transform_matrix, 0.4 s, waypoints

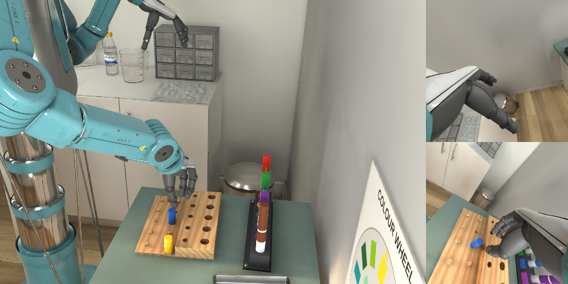R 336 -322 81, 0 0 -100, 73 68 0, 30, tips 15 24 124, 24 69 125, 6 69 125. L 403 71 340, 0 0 -100, -100 0 0, 96, tips 15 12 123, 21 -106 124, 4 -106 125. Base. Camera 135 -1096 630, 30 84 -45, 94 -33 2
right matrix: -0.683 0.731 0.004 0.336 0.731 0.683 0.003 -0.322 0.000 0.005 -1.000 0.081; gripper: 0.030; thumb: 0.015 0.024 0.124; index: 0.024 0.069 0.125; middle: 0.006 0.069 0.125
left matrix: 0.000 -1.000 0.000 0.403 -1.000 0.000 0.000 0.071 0.000 0.000 -1.000 0.340; gripper: 0.096; thumb: 0.015 0.012 0.123; index: 0.021 -0.106 0.124; middle: 0.004 -0.106 0.125
base: 0.000 0.000 0.000

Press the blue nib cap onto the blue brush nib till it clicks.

right matrix: -0.714 0.700 -0.004 0.316 0.700 0.714 0.001 -0.314 0.004 -0.002 -1.000 0.064
